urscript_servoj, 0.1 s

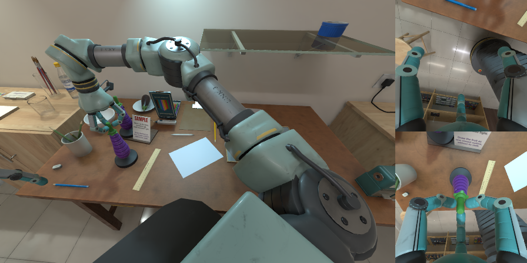R joints 106 13 -102 64 -107 109 1, 600 -78 197, 0 0 -100, -97 -22 0, 20, tips 0 -18 133, 15 9 133, -16 9 133. L joints 108 41 -94 104 -114 115 -65, 480 201 210, 0 0 -100, 0 -100 0, 142, tips 0 82 147, 71 -41 147, -71 -41 147. Torso joints 260. Base. Head -41 43. Camera 89 -54 551, 55 -48 -69, -66 -75 0
servoj([1.8528, 0.2245, -1.7880, 1.1107, -1.8698, 1.8955, 0.0197]) # right
rq_move(220) # right
set_thumb([0.000, -0.018, 0.133]) # right
set_index([0.015, 0.009, 0.133]) # right
set_middle([-0.016, 0.009, 0.133]) # right
servoj([1.8763, 0.7150, -1.6412, 1.8136, -1.9868, 2.0118, -1.1393]) # left
rq_move(0) # left
set_thumb([0.000, 0.082, 0.147]) # left
set_index([0.071, -0.041, 0.147]) # left
set_middle([-0.071, -0.041, 0.147]) # left
set_torso([0.260])
set_base([0.000, 0.000, 0.0000])
set_head([-0.7189, 0.7513])

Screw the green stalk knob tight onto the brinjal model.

servoj([1.8725, 0.2197, -1.8292, 1.1101, -1.8214, 1.8630, -0.6052]) # right
set_middle([-0.015, 0.009, 0.132]) # right
set_base([0.000, 0.000, 0.0005])
